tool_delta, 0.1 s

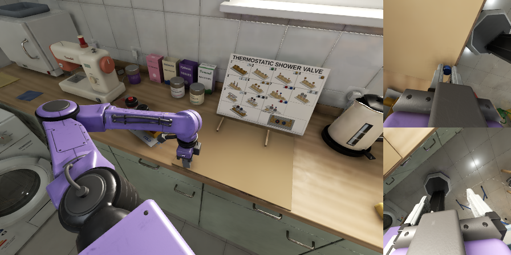R 382 337 -48, 0 100 0, 68 0 -73, 94. L -15 570 369, 0 100 0, -28 0 -96, 21. Base. Head 47 46. Camera 604, 0 72 70, 100 0 0

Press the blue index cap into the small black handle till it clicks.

R500500500 L487492446500500500489 B500500500
